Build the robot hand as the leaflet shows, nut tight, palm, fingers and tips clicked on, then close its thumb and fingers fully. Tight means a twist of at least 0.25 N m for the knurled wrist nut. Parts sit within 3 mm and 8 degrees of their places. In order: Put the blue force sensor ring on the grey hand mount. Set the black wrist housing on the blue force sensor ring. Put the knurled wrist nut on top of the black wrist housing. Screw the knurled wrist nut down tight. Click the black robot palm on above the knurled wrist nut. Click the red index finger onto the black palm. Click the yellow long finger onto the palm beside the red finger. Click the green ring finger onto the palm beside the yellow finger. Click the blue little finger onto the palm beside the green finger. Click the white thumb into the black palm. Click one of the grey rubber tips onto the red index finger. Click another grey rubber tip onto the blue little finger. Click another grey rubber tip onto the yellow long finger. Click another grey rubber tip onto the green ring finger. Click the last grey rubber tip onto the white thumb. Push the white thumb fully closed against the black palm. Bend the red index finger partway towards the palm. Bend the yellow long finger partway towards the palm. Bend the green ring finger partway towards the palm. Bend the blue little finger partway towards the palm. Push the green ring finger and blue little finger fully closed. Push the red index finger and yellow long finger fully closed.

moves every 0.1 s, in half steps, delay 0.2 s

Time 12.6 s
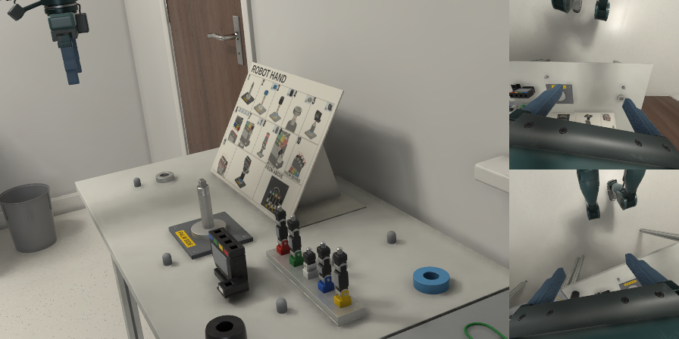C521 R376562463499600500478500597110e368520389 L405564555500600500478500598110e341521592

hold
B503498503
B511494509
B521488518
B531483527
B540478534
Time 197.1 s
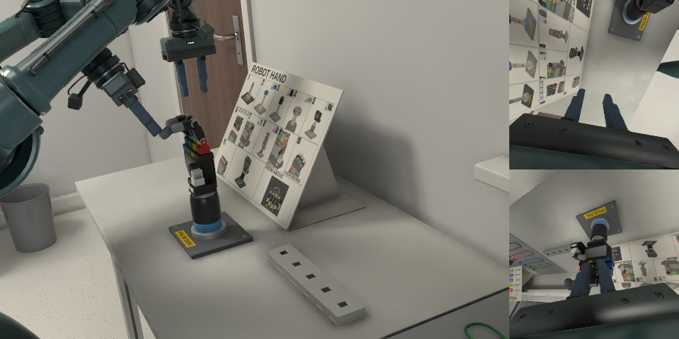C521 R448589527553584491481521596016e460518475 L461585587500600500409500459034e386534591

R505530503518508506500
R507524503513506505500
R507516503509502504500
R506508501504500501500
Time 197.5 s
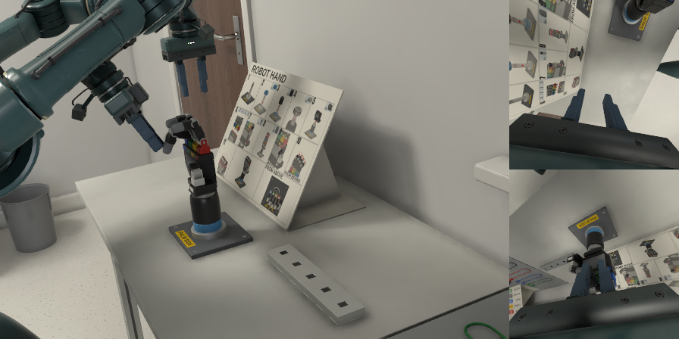C521 R448595528549587498488509599016e464522473 L461586587500600500409500459034e386534591

hold
hold
R491498496
R477494488
R461484482502500500500
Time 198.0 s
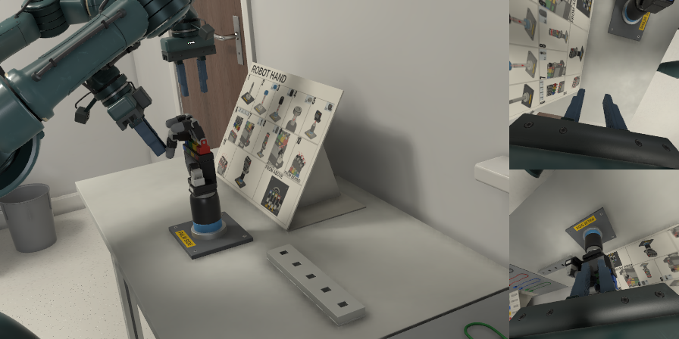C521 R449598528548588501489505599016e465523472 L461586587500600500409500458034e386534591

R461472478504496501500e488474490
R484458473509486502500
R512446471515476503500
R529444471519472504500
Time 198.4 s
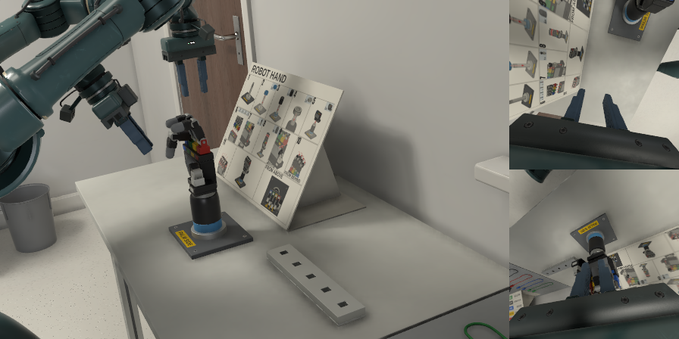C521 R442594524548588503488503599016e463520471 L461586587500600500409500458034e386534591

R535448474519472504500
R538448476519472502500
R540452477517472503500
R538480488513480501500
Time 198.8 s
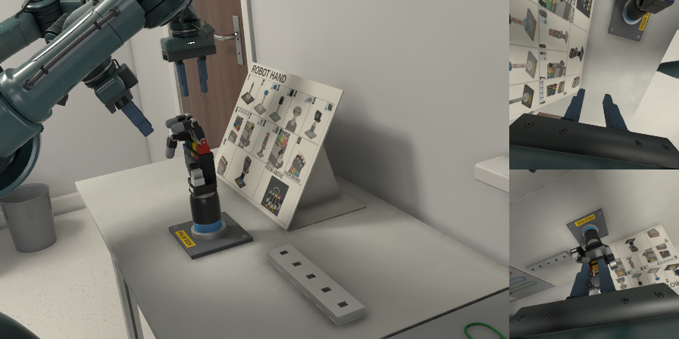C521 R446584519544587521471492595016e470517449 L461586587500600500409500459034e386534590

R535508501506490501500
R520526506502494500500
R505532503500492500500
R489534498496490499500
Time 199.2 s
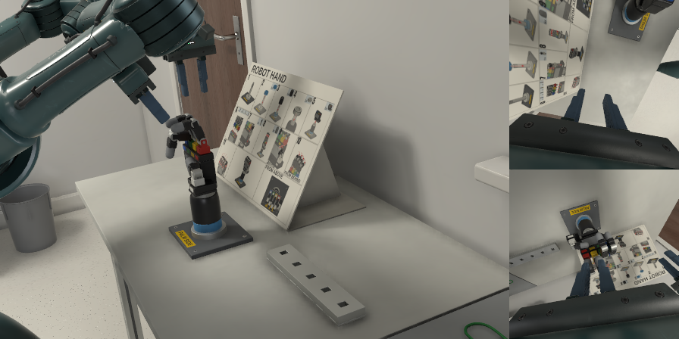C521 R455578515537585538455481587016e474523431 L461586587500600500409500459034e386534591

R484536493493488497500
R487542495491488496500
R489542494489490496500e503504522
R495540497489492494500e503502524
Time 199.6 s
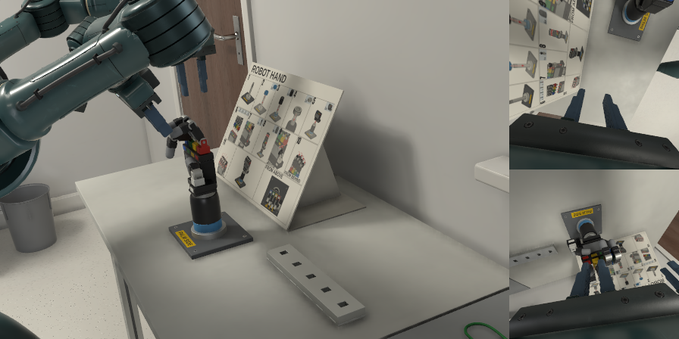C521 R454585515535585539449483584016e476527432 L461585587500600500409500459034e386534590

R500538500489492494500e503504526
R504532501491494494500
R507526503493498495500
R507516505495500497500
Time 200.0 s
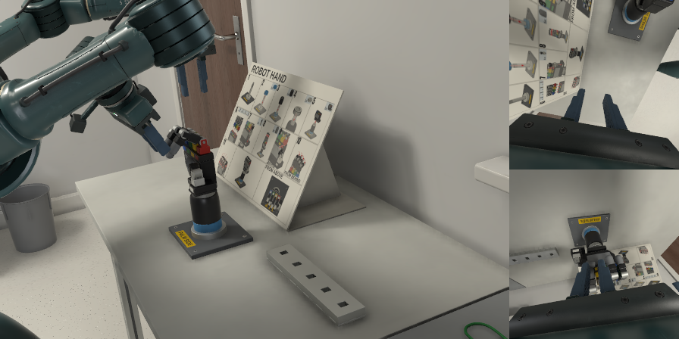C521 R452593514536587535443491582016e476528437 L461586587500600500409500458034e386534590

R505510505
hold
hold
hold
